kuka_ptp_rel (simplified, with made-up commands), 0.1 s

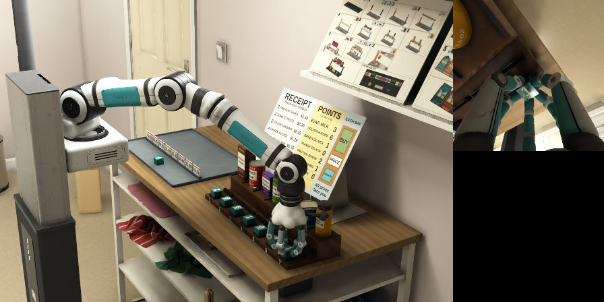R joints 57 70 51 0 60 127, 443 -597 45, -2 1 -100, -100 7 2, 27, tips 0 -24 147, 22 -8 146, 11 17 146, -11 17 147, -20 -7 147. Torso joints 779. Base. Camera -550 -1974 1003, 46 81 -36, 87 -50 0

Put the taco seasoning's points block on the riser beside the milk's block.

PTP_REL {A1 -0.03, A2 0.12, A3 0.00, A4 0.00, A5 -0.12, A6 0.03}
GRIP(11.9)
